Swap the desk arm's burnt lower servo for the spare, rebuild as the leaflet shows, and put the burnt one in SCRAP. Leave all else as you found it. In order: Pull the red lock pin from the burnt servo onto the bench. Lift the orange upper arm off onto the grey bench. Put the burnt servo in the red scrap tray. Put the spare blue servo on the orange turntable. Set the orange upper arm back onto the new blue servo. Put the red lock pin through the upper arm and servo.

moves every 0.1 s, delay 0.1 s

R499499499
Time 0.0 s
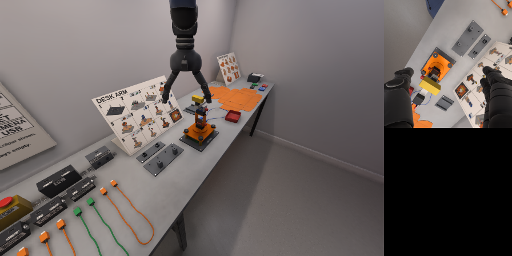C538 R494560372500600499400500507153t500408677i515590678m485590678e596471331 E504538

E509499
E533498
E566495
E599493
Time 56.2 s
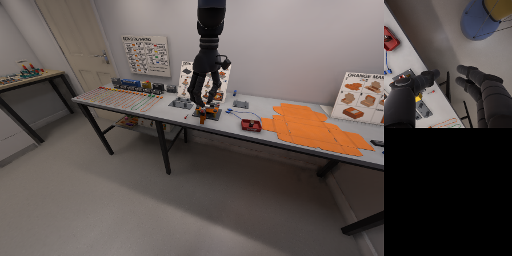C538 R513560368500600500423500436036t500470676i515529678m485528678e608454310 E503538

B506500500
B517500500
B529500500
B539500500
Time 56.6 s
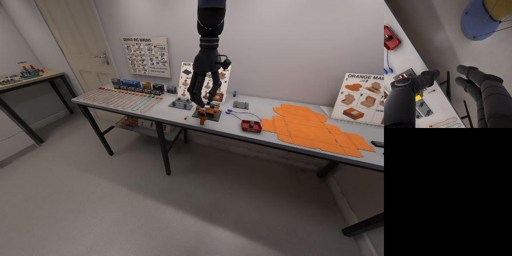C538 R513559368500600500423500436036t500470676i515529678m485528678e608455311 E503538

B544500500
B545500500
B542500500
B534500500
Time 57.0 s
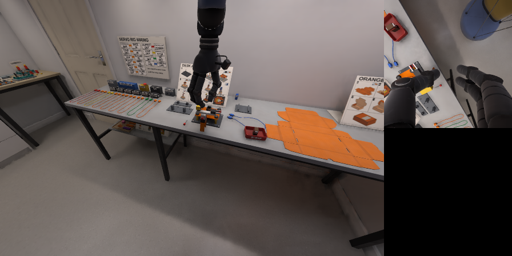C539 R513560368500600500423500436036t500470676i515528678m485528678e608454310 E503538

B523500500
hold
hold
hold
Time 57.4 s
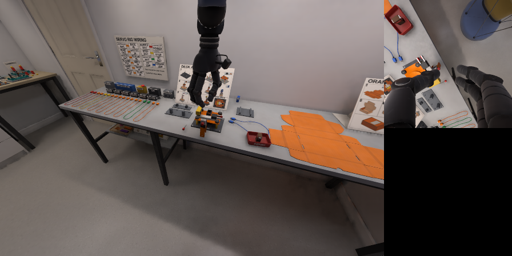C539 R513559367500600499423500436036t500470676i515528678m485528678e608454308 E503538

R507503508501502500500
R517507518501504501500
R527510526502506501500
R533510531503507501500e520513502
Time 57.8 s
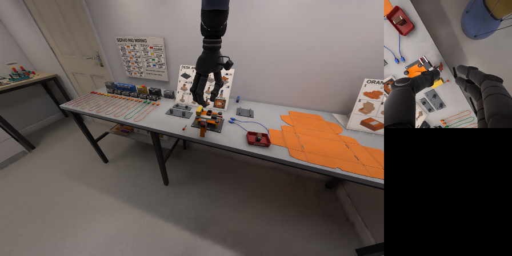C538 R517561371499600501421500438036t500470676i515529678m485528678e611456310 E503538

R537511534503508501500e521514502
R538512535504509501500e521515503
R539513535504509501500e521516503
R538512536504509501500
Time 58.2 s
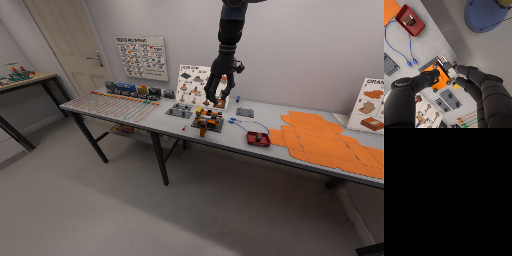C538 R532566386498600504414500448036t500470676i515529678m485528678e619462311 E503538

R539512536504509501500
R539512536504508500500
R539512536505508500500e515516504
R538512536505509501500e514515504
